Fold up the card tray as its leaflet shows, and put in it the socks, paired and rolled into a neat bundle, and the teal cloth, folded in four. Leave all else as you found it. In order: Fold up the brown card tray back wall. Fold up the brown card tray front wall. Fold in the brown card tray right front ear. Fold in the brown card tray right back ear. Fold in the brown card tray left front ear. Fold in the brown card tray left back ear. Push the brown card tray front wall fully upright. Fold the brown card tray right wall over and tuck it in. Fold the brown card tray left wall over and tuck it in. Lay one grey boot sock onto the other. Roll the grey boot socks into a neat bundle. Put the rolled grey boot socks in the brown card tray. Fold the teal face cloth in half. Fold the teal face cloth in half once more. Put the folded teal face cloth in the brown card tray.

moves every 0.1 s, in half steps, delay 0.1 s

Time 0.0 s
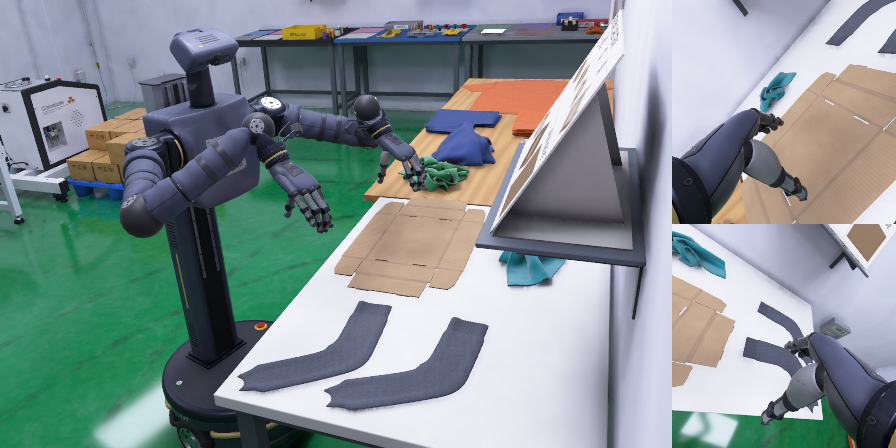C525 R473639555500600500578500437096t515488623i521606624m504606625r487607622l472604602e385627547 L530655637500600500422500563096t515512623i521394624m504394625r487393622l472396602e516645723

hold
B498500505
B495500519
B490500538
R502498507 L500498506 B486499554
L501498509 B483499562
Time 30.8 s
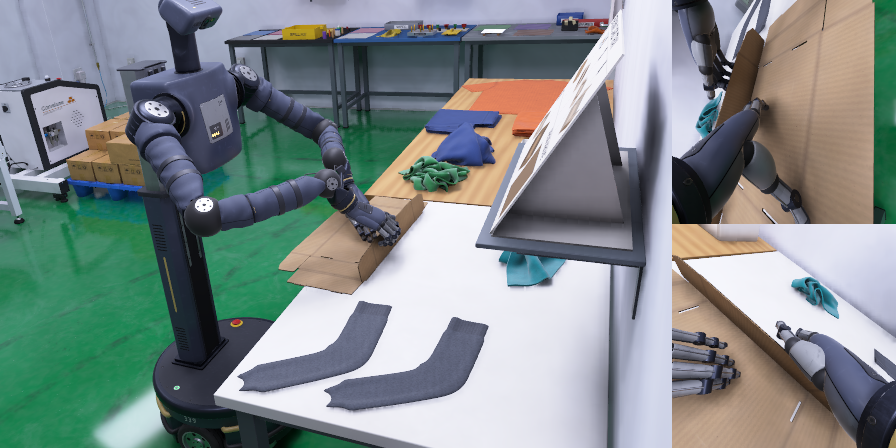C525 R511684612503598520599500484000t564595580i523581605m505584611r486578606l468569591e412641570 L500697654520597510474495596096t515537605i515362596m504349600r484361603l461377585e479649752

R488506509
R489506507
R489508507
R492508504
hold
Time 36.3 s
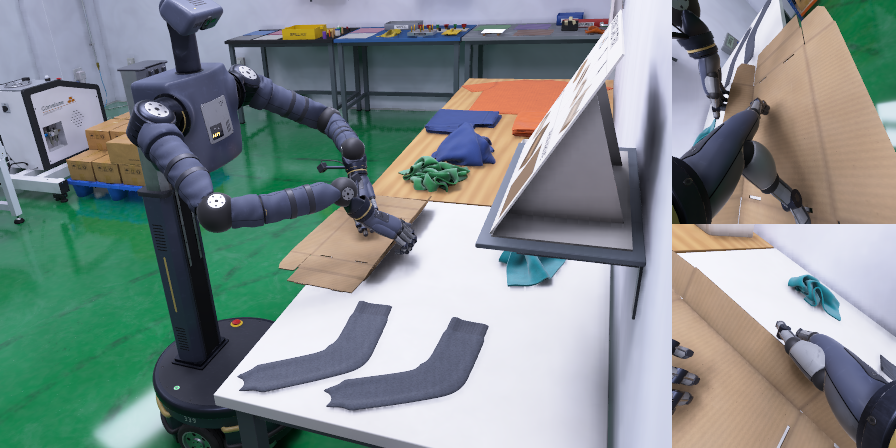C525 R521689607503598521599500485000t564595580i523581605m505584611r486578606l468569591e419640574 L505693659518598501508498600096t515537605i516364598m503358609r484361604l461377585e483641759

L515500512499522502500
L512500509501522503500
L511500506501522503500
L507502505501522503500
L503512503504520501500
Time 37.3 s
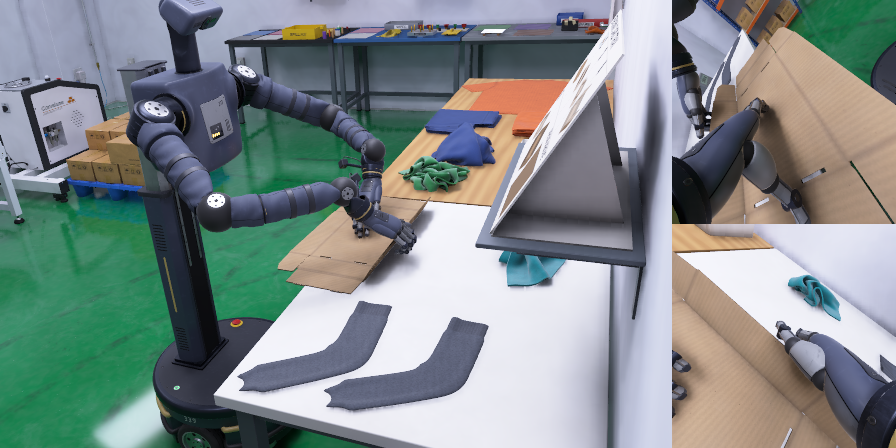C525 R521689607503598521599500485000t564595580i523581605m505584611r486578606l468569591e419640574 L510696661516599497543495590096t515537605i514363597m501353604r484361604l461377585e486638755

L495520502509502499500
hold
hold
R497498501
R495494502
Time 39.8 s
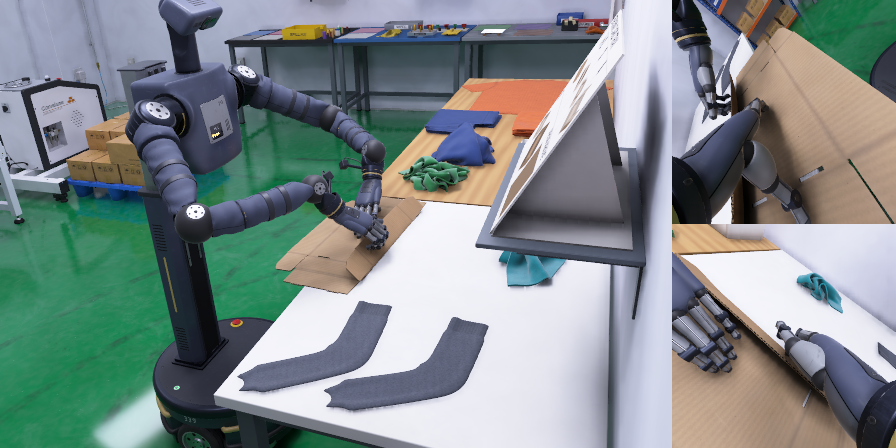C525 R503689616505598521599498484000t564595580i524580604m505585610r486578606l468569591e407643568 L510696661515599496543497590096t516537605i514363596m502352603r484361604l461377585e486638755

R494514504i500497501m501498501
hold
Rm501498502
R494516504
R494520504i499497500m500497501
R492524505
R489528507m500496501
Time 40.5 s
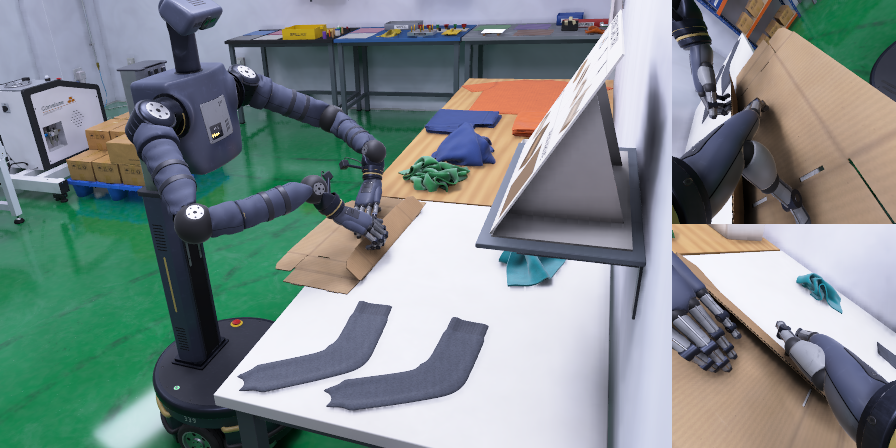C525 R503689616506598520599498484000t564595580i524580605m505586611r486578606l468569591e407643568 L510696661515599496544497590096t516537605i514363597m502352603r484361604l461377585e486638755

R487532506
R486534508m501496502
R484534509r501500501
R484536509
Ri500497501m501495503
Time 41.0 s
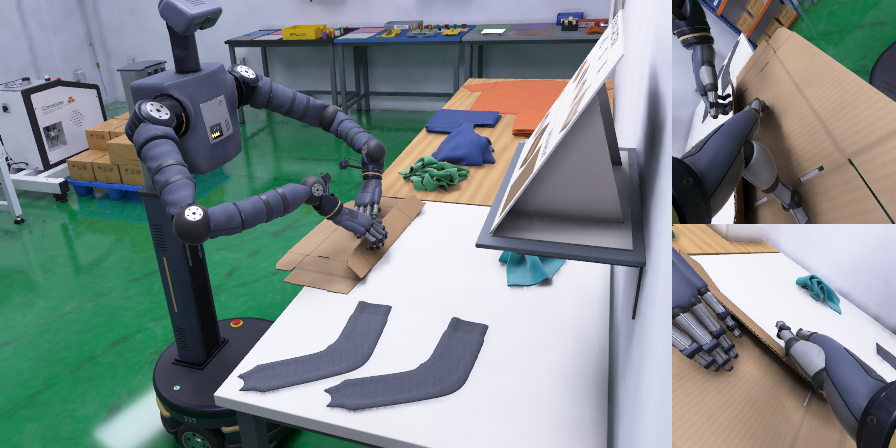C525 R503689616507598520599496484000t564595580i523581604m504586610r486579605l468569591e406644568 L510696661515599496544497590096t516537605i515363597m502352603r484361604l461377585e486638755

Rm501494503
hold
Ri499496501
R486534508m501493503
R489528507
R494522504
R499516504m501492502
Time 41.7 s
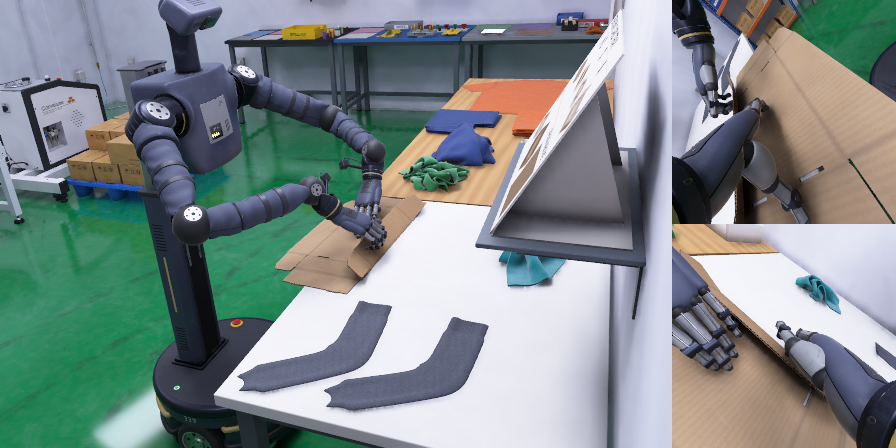C525 R503689616507598520599496484000t564595580i523580605m505586611r487579606l468569591e406644568 L510696661515599496544497590096t516537605i515363597m502352603r484361604l461377585e486638755

R499512502
R499512504
Ri500499499
hold
Ri500501499
R496514505i500502500
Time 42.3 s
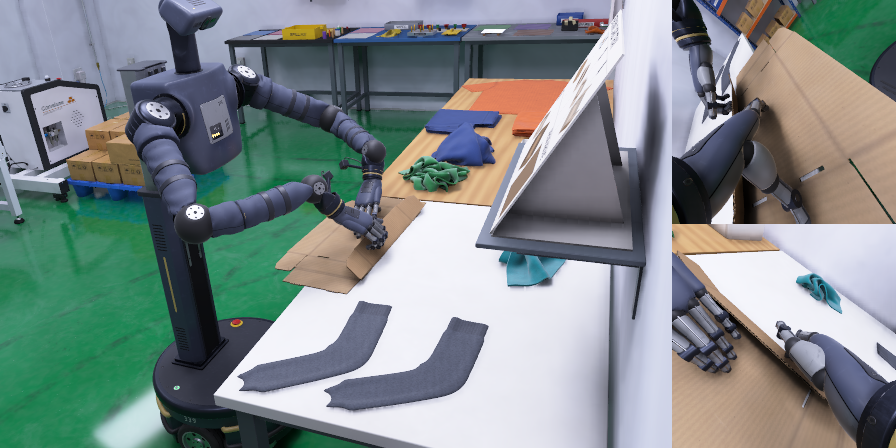C525 R503688616505598520599498484000t564595580i523578605m505584612r487578606l468569591e407643568 L510696661515599496544497590096t516537605i515363597m502352603r484361604l461377585e486638755

Ri500502500m500495500
hold
Ri501501500
hold
Ri500501500
Rm501495500
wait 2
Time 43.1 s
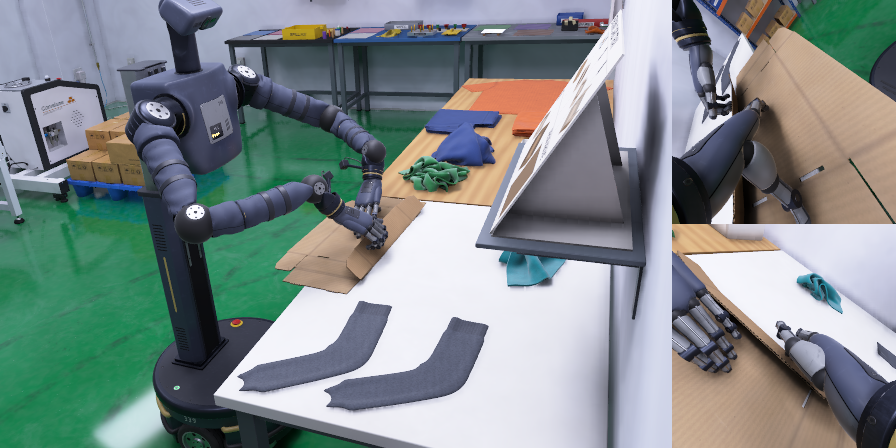C525 R503689616505598520599498484000t564595580i523580605m505584611r487578606l468569591e407643568 L510696661515599496544497590096t516537605i515363597m502352603r484361604l461377585e486638755

hold
hold
Rm500495501
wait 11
Rm501496501
hold
hold
R497512503
hold
Rm501495501
hold
hold
R501508503
R508504503
R515498501
R522492499m500497501
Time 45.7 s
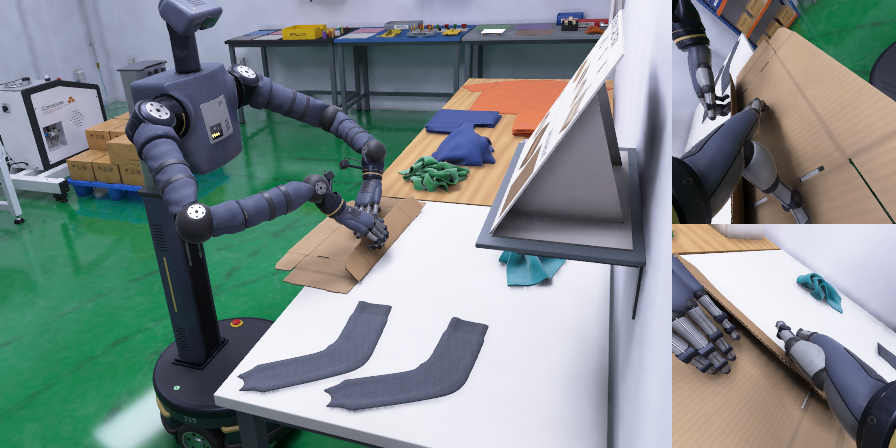C525 R505688616504598520599499484000t564595580i523581605m505582611r487578606l468569591e409643569 L510696661515599496544497590096t516537605i515363597m502352603r484361604l461377585e486638755

R525492494
R528494489m500499500
R528498487m500501500
R529502485m500503499
R527504484
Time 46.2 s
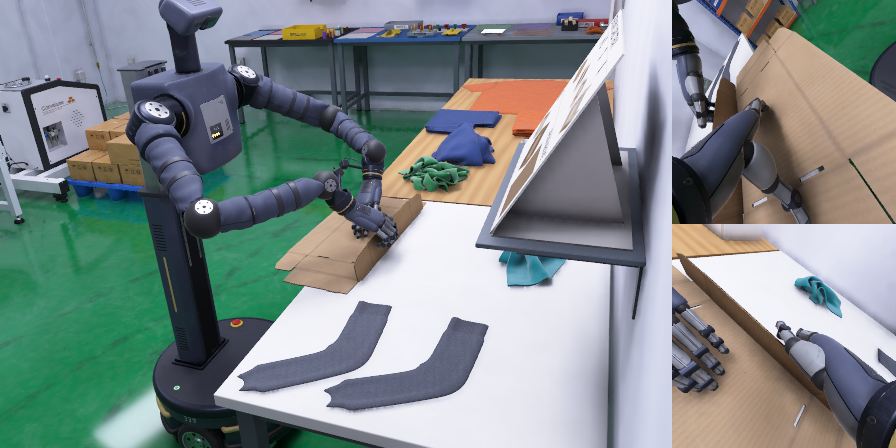C525 R511686613503598521599500485000t564595580i523581605m505582612r487578606l468569591e413641571 L510696661515599496544497590096t516537605i515363597m502352603r484361604l461377585e486638755

R527504484i500499500m500502499
R526508486
R526514488e514494507
R519514490
R514512492
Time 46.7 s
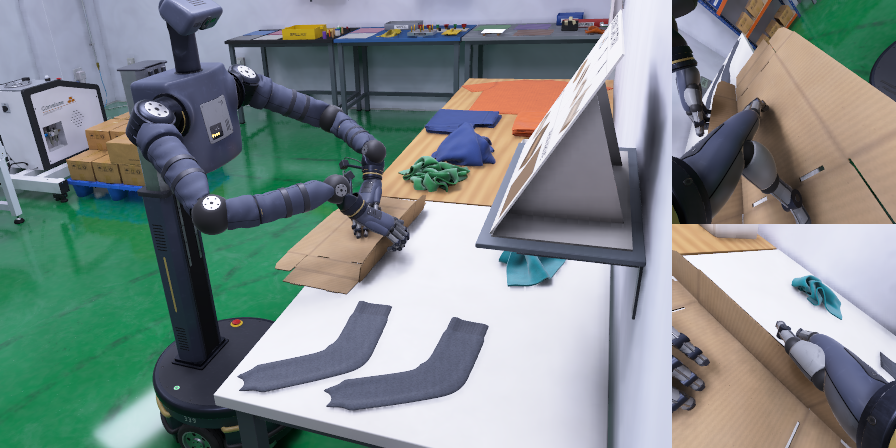C525 R517688610503598521599500485000t564595580i523580605m505584611r487578606l468569591e417640572 L510696661515599496544497590096t516537605i515363597m502352603r484361604l461377585e486638755

hold
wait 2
R501502496
Ri500501500
Rt500501499i501507504m499504503r499501500
R503502499t498504498i502528509m499521509r499510505l499503502
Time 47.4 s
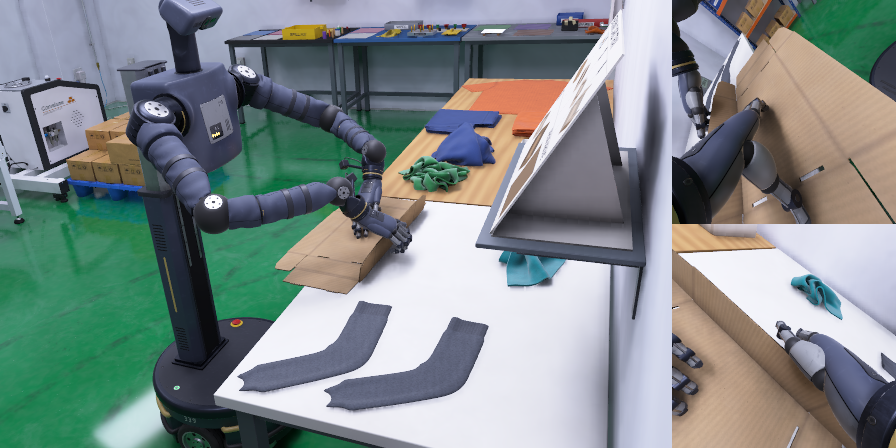C525 R518689610503598521599500485000t564595580i523581605m505584611r487578606l468569591e418640573 L510696661515599496544497590096t516537605i515363597m502352603r484361604l461377585e486638755

Rt496505497i503546503m499542508r498531509l498517508
Rt492507496i503547491m500556492r497551500l495536505
Rt493505497i502531486m500542485r497548489l493546492
Ri501515488m500520488r498530486l495533487
Ri500507493m500507494r499512491l497516489
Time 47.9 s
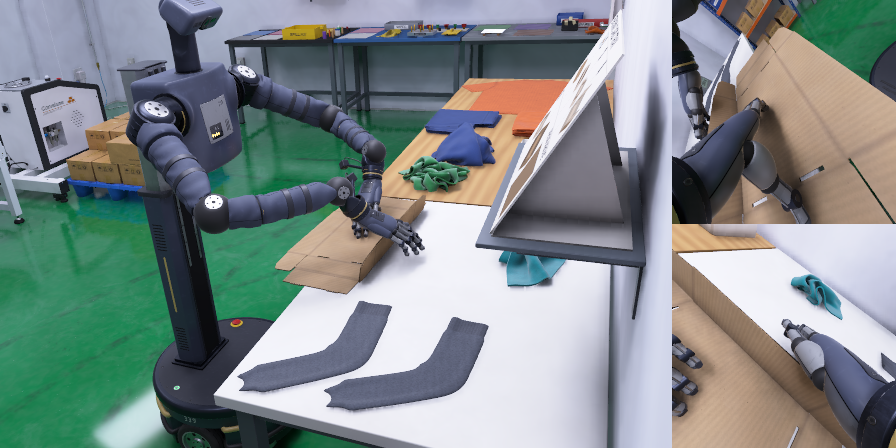C525 R518689610503598521599500485026t556603575i527640600m504648607r483638604l461618590e418640573 L510696661515599496544497590096t516537605i515363597m502352603r484361604l461377585e486638755

Rm500505495r499506494l499505495
R501498498m500505496
R497482497500498500500
R491464497r500501499
R482448498500496500500 L499518502513500500500
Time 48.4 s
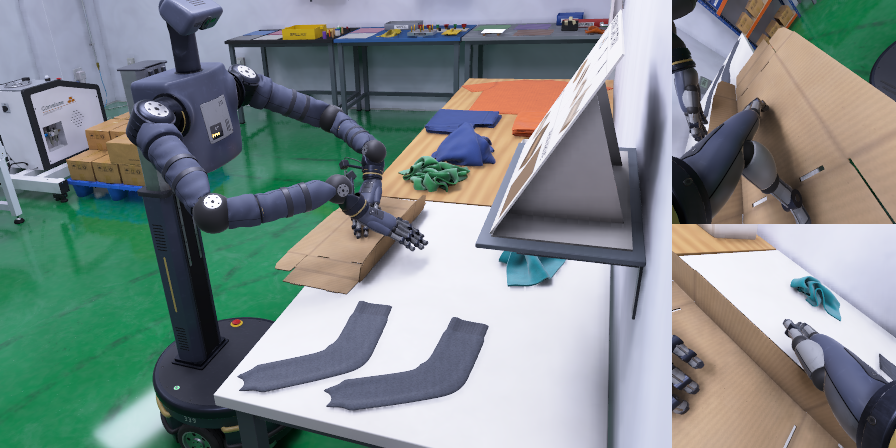C525 R518686609503598520599500485030t556604575i527644597m504654602r482644598l460623585e417640573 L510696661515599496544497590096t516537605i515363597m502352603r484361604l461377585e486638755

R473440499500494500500
R463452501500492500500 L497520501
R453472506502490501500 L497520501513498499500
R440486512502488501500
R431490515502488501500 L499522502515500501500
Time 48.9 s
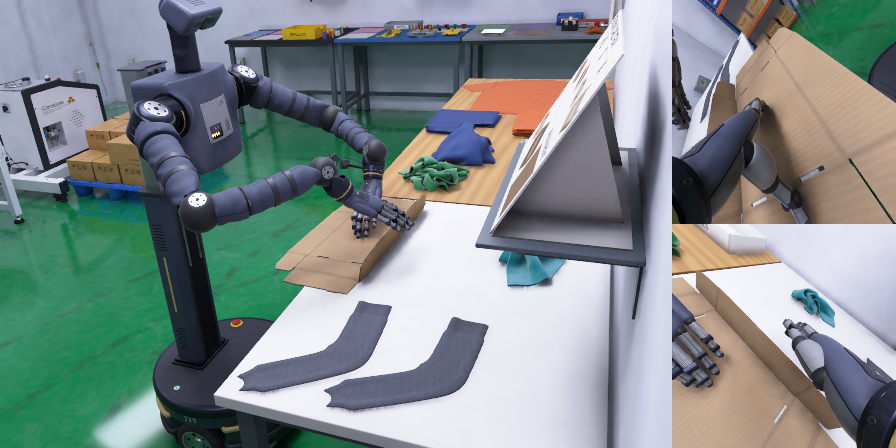C525 R508674611503598521600499492030t556604575i527644597m504654602r482645597l460623585e412636566 L510696661514599497543496590096t516537605i515363597m503352603r484361604l461377585e486638754

R423494519502488501500e447492470
R420496520503488499500e445490471 Lr499500499
R422500520503486499500 L497522501515498499500r499499498
R425502519502486501500
R429506519502484501500 L497524501515500499500r500501500
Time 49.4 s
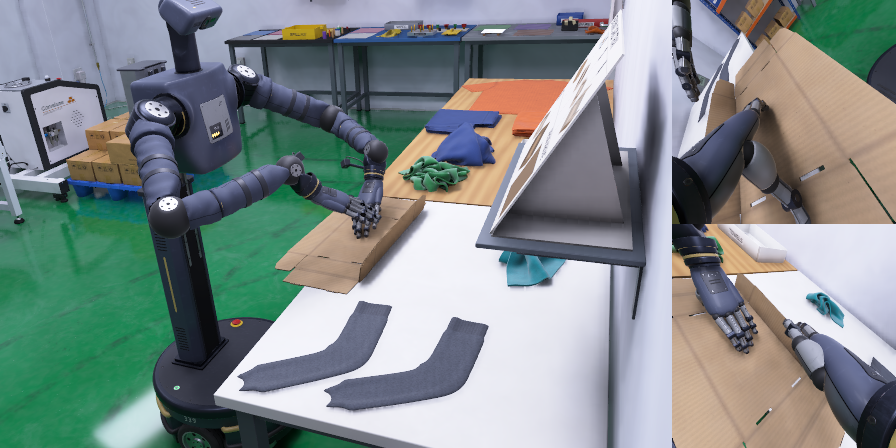C525 R486672617502598522600497504030t556604575i527644597m504654602r482645597l460623585e397634558 L510697661512599498543496590096t516537605i515363597m503351602r483360603l461377585e486638753

R430512517502484501500 L497524501515500499500r500501502
R430518517504484501500 L497524501517500500500
R430522517504484500500
R430524517503482499500
R432526518503482499500 L496526500517500500500r501503502
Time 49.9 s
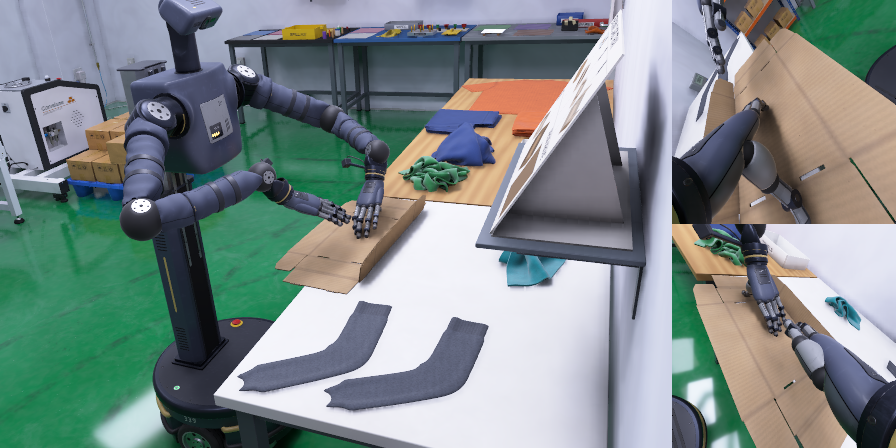C525 R464677623499597524598496520030t556604575i527644597m504654602r482645597l460623585e379632554 L510697661510599499543496590096t516537605i515363597m503351602r483360603l461377585e487638753

R434528518502484501500 Lr501502501
R435530521502484501500 Lr502502501
R436530523503486499500 L497528501518500498500r502503502
R435530525500488500500 L497528501520500499500r502504503
R431532532500492500500 Lr502504505
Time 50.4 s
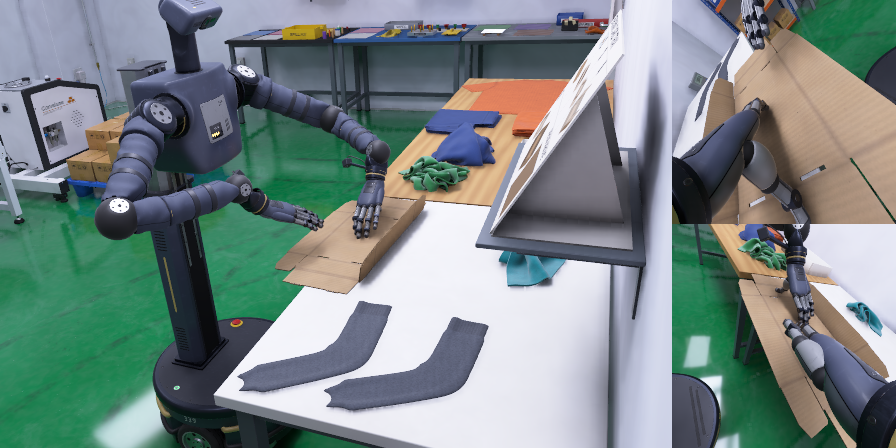C525 R448683629498597524594494532030t556604575i527644597m504654602r482645597l460623585e369631553 L510697661509600500543496590096t516537605i515363597m504351602r484361603l461377585e487638752

R431534538502494501500e468506505 L495528502520500499500
R439536539502496501500e476512508 L495530502r499501502
R451540535499496502500 L496530500522500499500r498503502
R471552528499496502500
R491562518 L496530500522500499500r498503502
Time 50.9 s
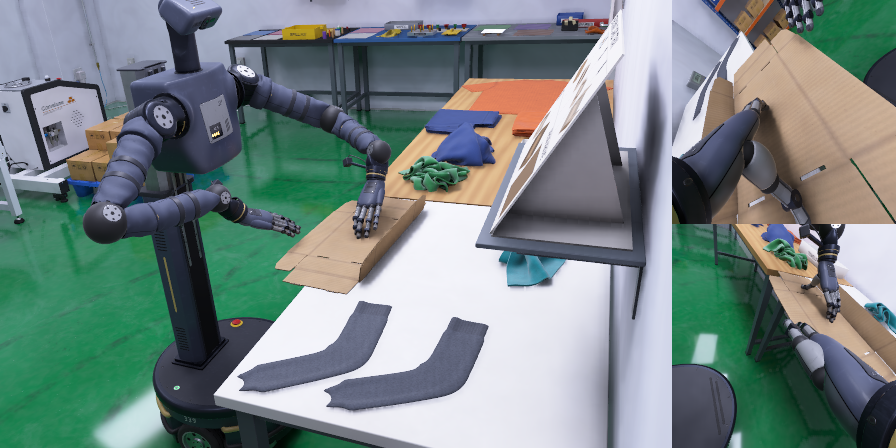C525 R431693639496597524593494537030t556604575i527644597m504654602r482645597l460623585e361633555 L510696661508600501543496590096t516537605i515363597m504351602r483360603l461377585e487638751

R511562510502498501500 L497532501r499505504
R524554505 L497532503522500499500r500507506
R537536497l500500501 Lr500509508
R544522491l499499501 Lr501510509
R538510490l497499501
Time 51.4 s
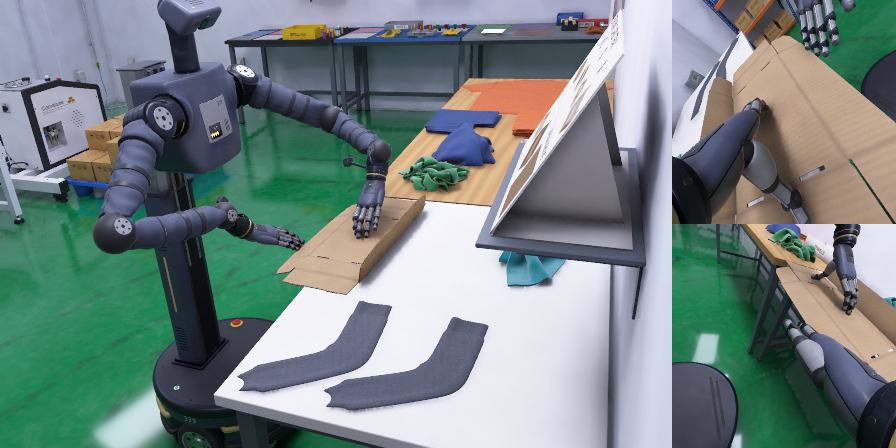C525 R435705641497597524592494538030t556604575i527644597m504654602r485641601l462624585e364642559 L510696661506600502543496590096t516537605i515363597m503350601r482360603l461377585e487638750

Rr496504496l497500499 Lr503510509
R515500493r495505495l496500500 Lr504511509
Rl497500500 Lr505511509
R513500494r494507493l497500500 Lr506512510
R517500500r493508492l497500499 L496534505522502499500r507513510
R523500506r492509490 Lr507512509
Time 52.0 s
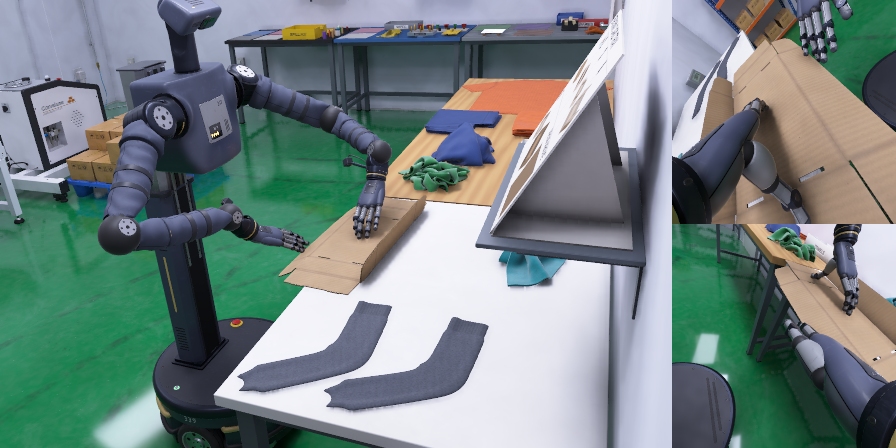C525 R437706641496597524592494539030t556604575i527644597m504654602r486638605l461623585e366643560 L510696660507600502542496590096t516537605i515363597m503351602r483361604l461377585e487638750

R530498511r492510488 Lr507511508
R531494514r492512486l499499500 Lr506511508
R530490511r492514484
R526488505r491514483l500499501 Lr505511509
R516482502r491514482l501499501 L493534508
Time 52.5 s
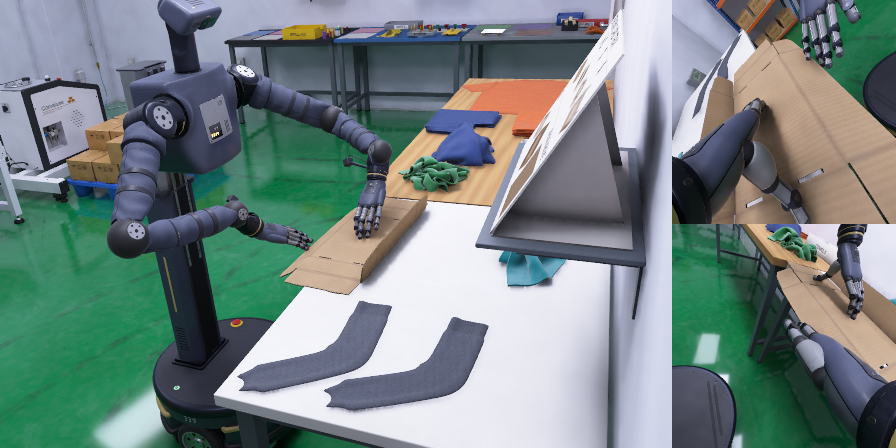C525 R440706645495597524592495539030t556604575i527644597m504654602r485637606l458622585e370647562 L510696660506600502542496591096t516537605i515363597m502351602r483361604l461377585e487638750

R508476501r491515480l502500500
R510472497r490515480l502501500
R510470495r490514479l501500500 Lr507512509
R513468494r490514479l500501500
R515470495r489515479 Lr508512510
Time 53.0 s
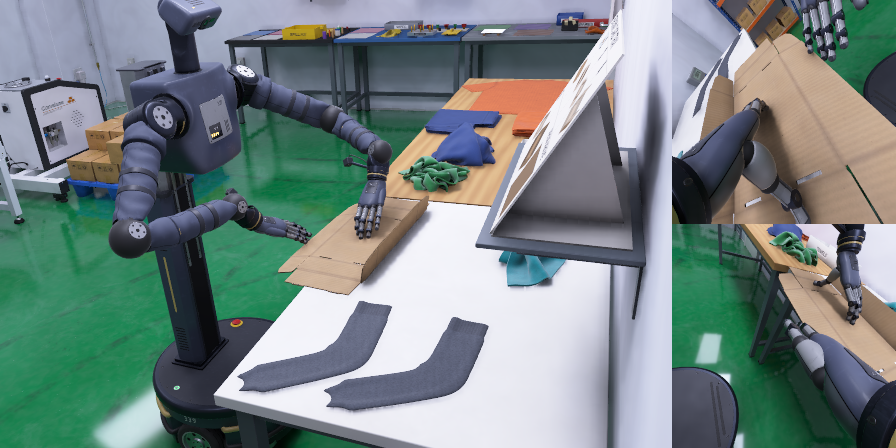C525 R439701646494597524592495539030t556604575i527644597m504654602r485639604l460623585e371647562 L510696660506600502541496591096t516537605i514363597m502351602r483361604l461377585e487638750

R518470492r489515479
R521470490r489515478 Lr509513509
R523470489r488515478l500501499 Lr509510508
R526470488r488516477 Lr510509507
R524474487r491508488 Lr510510507
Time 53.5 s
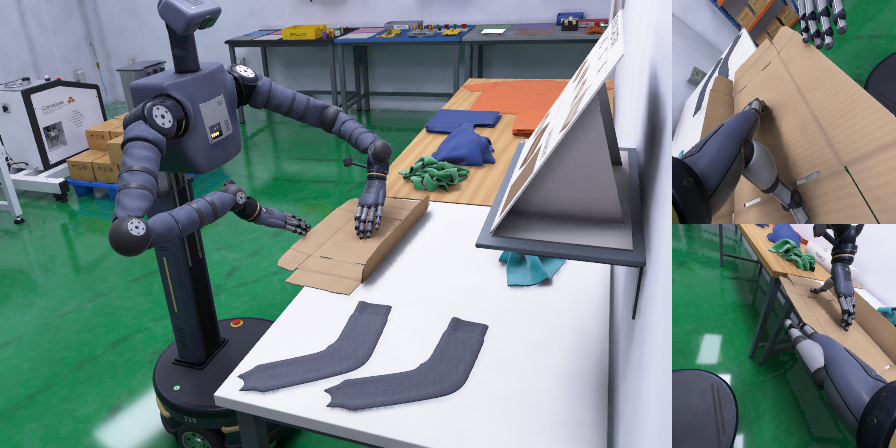C525 R440694646495597525592495540030t556604575i527644597m504654602r483646595l460624585e372645560 L511696660506600502541496591096t516537605i514363597m501351602r483361604l461377585e487638750

R514480492r505496508 Lr509509507
R511484493r508493513 Lr507509507
R511488493r507494510 Lr506510508
Rr504494508 Lr505511508
Lr505512509
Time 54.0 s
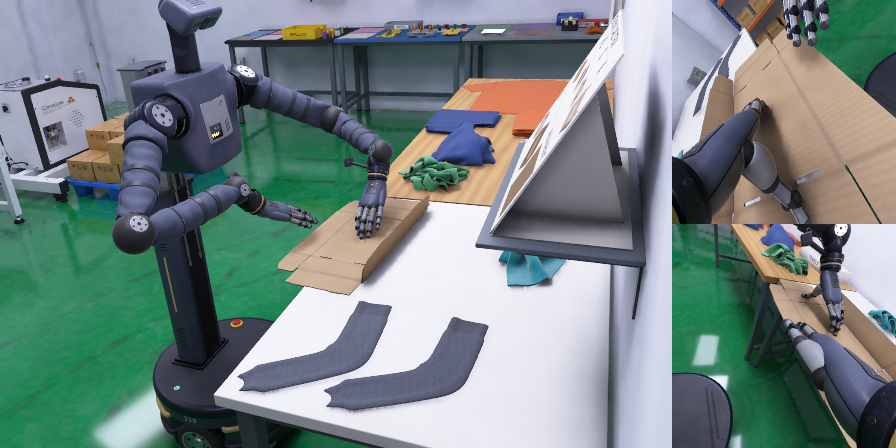C525 R444689644496597524592494538030t556604575i527644597m504654602r481649592l460624584e374643559 L511696660506600502541496591096t516537605i514363597m502351602r484361603l461377585e487638750

Lr504512510
Lr504511509
Rr500500501 Lr504510509
Lr504511509
R501500498
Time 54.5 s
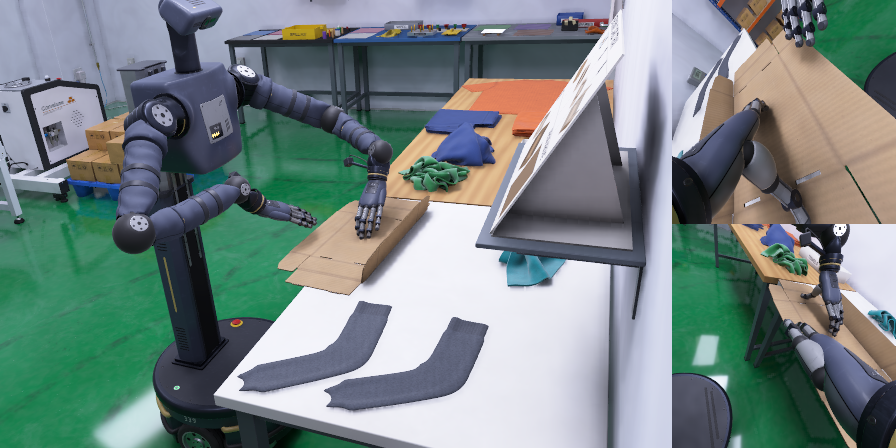C525 R444689644496597524592495538030t556604575i527644597m504654602r482646597l460624584e374643559 L511696660506600502541496591096t516537605i514363597m501351602r483361603l461377585e487638750

R501498498 Lr505512509
hold
Lr506512509
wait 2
Rt503493503 Lr507513510
Lr507512510
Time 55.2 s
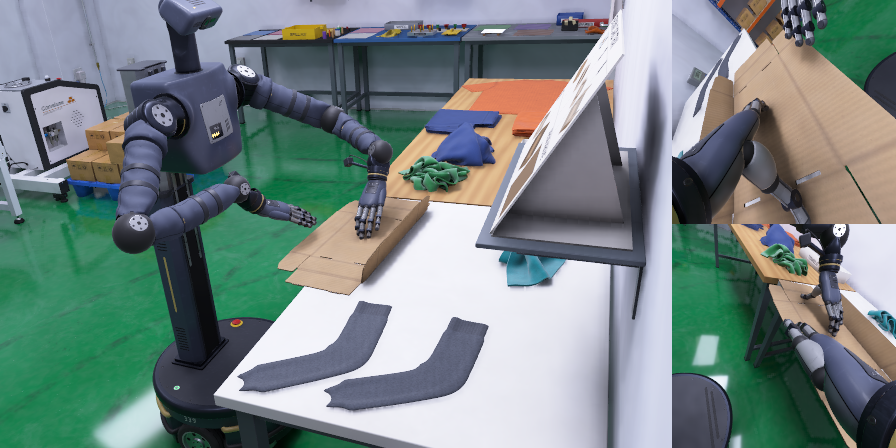C525 R444688644496597524592495538031t556602576i527644597m504654602r482645598l460624584e374642559 L511696660506600502541496591096t516537605i514363597m501351602r483361604l461377585e487638750

Rt504493502 Lr507512509
Rt508492500 Lr507512509
Rt512491500
Rt514489500 Lr507513510
Rt516486501
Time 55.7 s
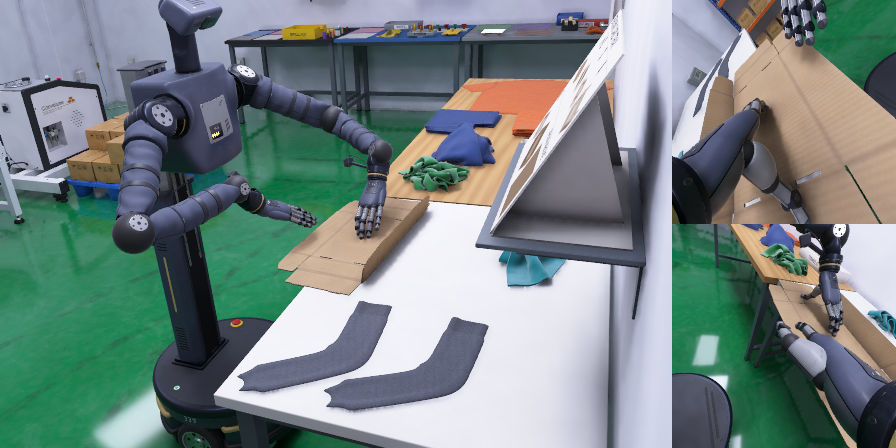C525 R444688644496597524592495538045t569589578i527644597m504654602r482645598l460624584e374642559 L511696660506600502541496591096t516537605i514363597m501351602r483361604l461377585e487638750

Rt516485501
Rt513485503
Rt505487507
Rt498490510
Rt494493510
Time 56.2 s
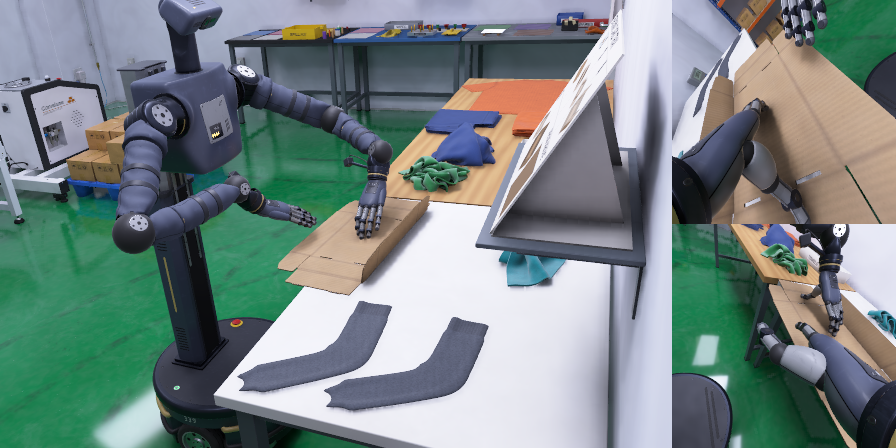C525 R444688644496597524592495538066t584568585i527644597m504654602r482645598l460624584e374642559 L511696660506600502541496591096t516537605i514363597m501351602r483361604l461377585e487638750

R503502499t494495509
R503502497499502497500t494497507
R503502497500502494500t495498506
R504504495499502491500t495498505
R507504494498504489500
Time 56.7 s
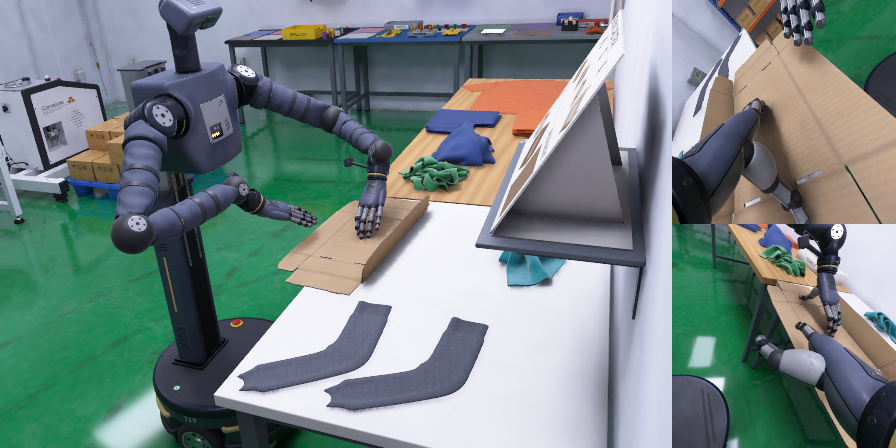C525 R444689644500597524592491537072t575562597i527644597m504654602r482645598l460624584e372643559 L511696660506600502541496591096t516537605i514363597m501351602r484361604l461377585e487638750

R507504492499504487500t497499503
R507506494499504485500t498499502
R507508494499504485500
R506508496499504487500
R506508496499504487500t500501499
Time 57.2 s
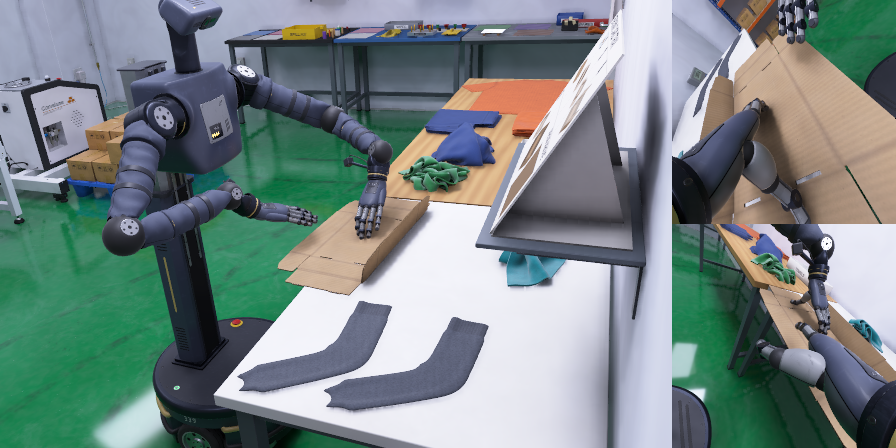C525 R446690642513597522592480534074t571560600i527644597m504654602r482645598l460624584e368644560 L511696660506600502541496591096t516537605i514363597m501351602r484361604l461377585e487638750

R508508496499504487500
R508508495499504487500t501501499e485504505
R506508496499502487500t501500499e483506505
R506508496499502487500t501500499e479510510
R506508496499504487500t501500499e476514513
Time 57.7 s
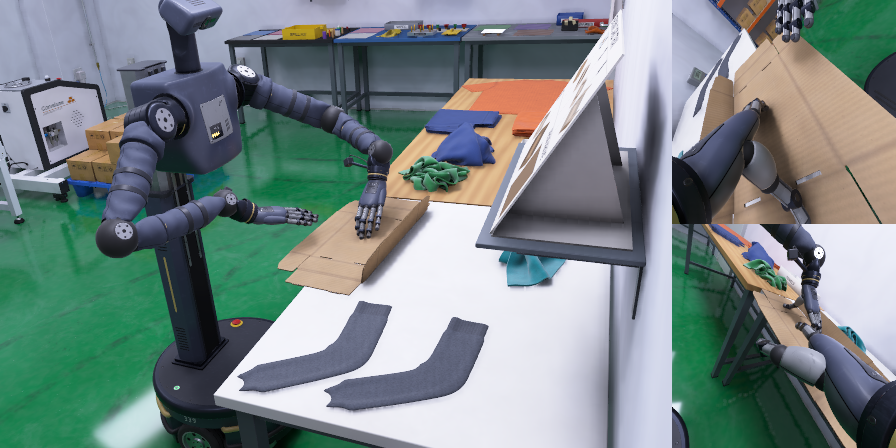C525 R448692641526594520589468532073t572561599i527644597m504654602r482645598l460624584e362647563 L511696660506600502541496591096t516537605i514363597m501351602r484361604l461377585e487638750

R508510496501506485500e476514514 Lr506513510
R507512498501504485500t501500499e475516516
R507510498499504487500e476516519
R506510500499504487500t501501499
R506512500501504485500
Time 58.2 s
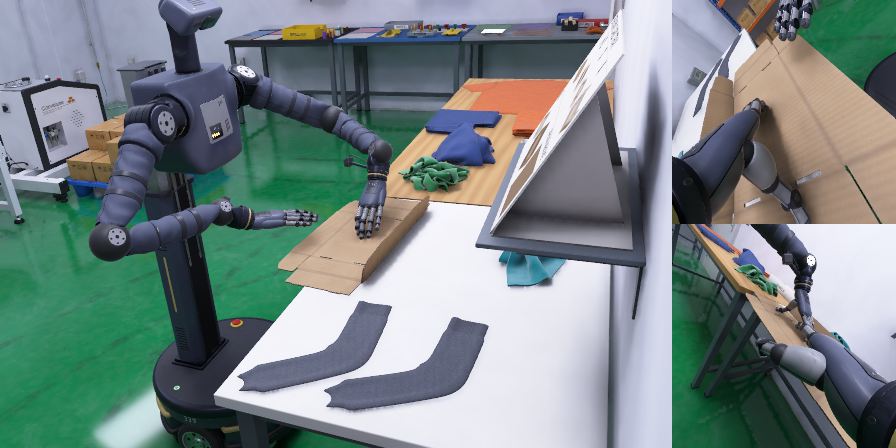C525 R450694641539590518586457528072t574561597i527644597m504654602r482645598l460624584e355651567 L511696660506600502541496591096t516537605i514363597m501351602r484361604l461377585e487638750

R506514500500504487500
R507514498499504487500t501500499
R506514500499504487500t501500499
R506512500500504489500
R504508500501502492500
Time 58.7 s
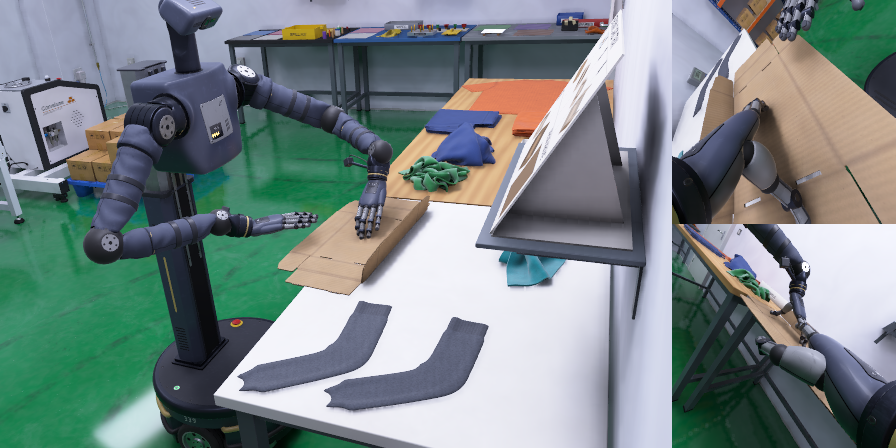C525 R451697641550585517581448526072t575562596i527644597m504654602r482645598l460624584e349655573 L511696660506600502541496591096t516537605i514363597m501351602r483361604l461377585e487638750

R503506499t501500500
hold
hold
Rt510482504
Rt510480504
Rt506483504
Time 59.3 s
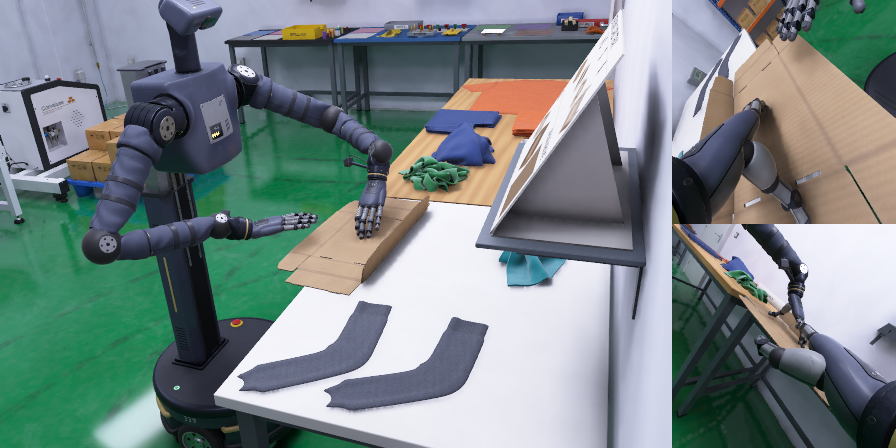C525 R452697641552584516580445525080t582553598i527644597m504654602r482645598l460624584e347657576 L511696660506600502541496591096t516537605i514363597m501351602r483361604l461377585e487638750

Rt500492503
hold
hold
hold
Rt500498500
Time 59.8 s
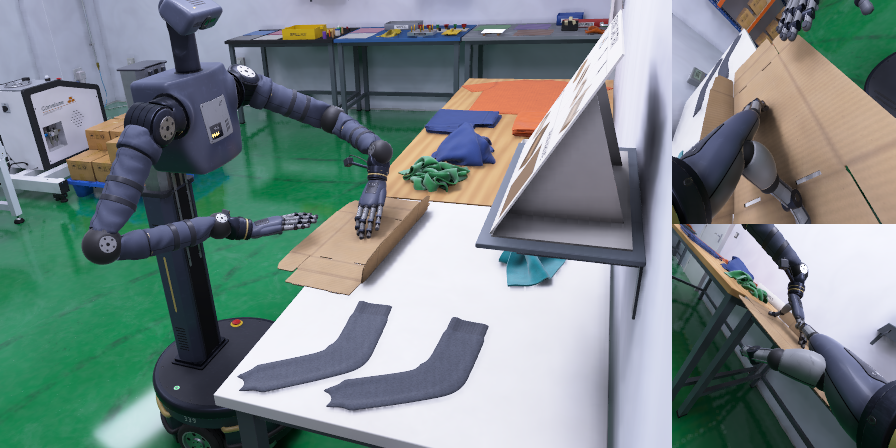C525 R452697641552584516580445525093t584541602i527644597m504654602r482645598l460624584e347657576 L511696660506600502541496591096t516537605i514363597m501351602r483361604l461377585e487638750

Rt501497500
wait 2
Rt499498502i500498502m500500499
Rt489487510i498490510m500494505r500498502
Rt469471519i497482517m500479515r501492508l502497504
Rt446460519i495469523m500465518r503477517l505492510
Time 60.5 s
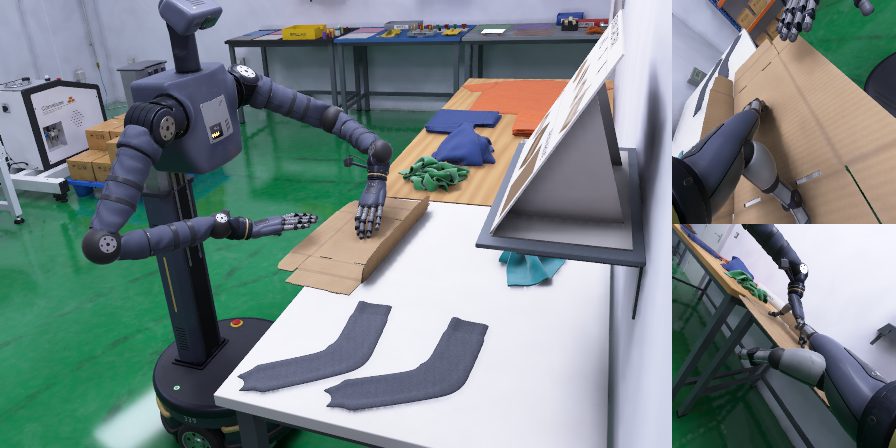C525 R452697641552584516580445525096t578530609i526637603m504648609r483644599l460624584e347657576 L511696660506600502541496591096t516537605i514363597m501351602r483361604l461377585e487638750

Rt447464510i496476516m500464514r504474517l509485515
Rt462478501i498484509r503481511l510484514
Rt484490498i499491504m500489502r502484507
Rt493497499i500495502r501489504
hold
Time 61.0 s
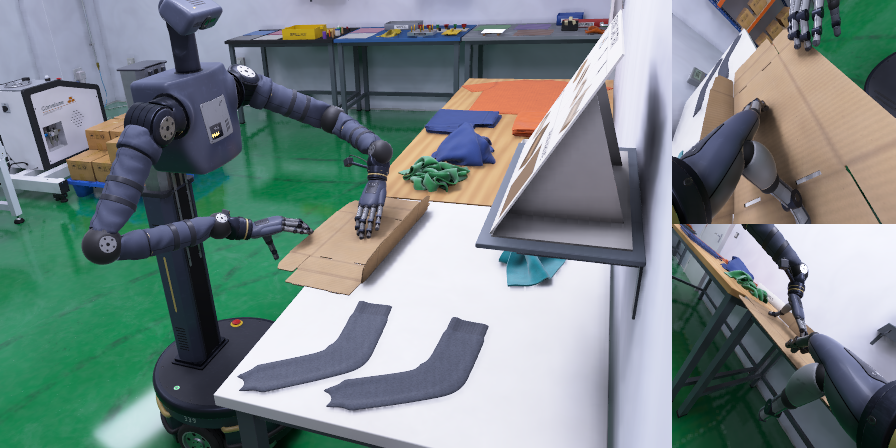C525 R452697641552584516580445525096t518489624i521608623m504609626r487614619l471606601e347657576 L511696660506600502541496591096t516537605i514363597m501351602r483361604l461377585e487638750

hold
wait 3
Lr505513510
Rt502512501i501509496m500515496r499514495l497506496
Rt503518502i502507497m500517495r498516493l495504497
Rt504533503i502507497m500516494r497515493l495504497 Lr506513510
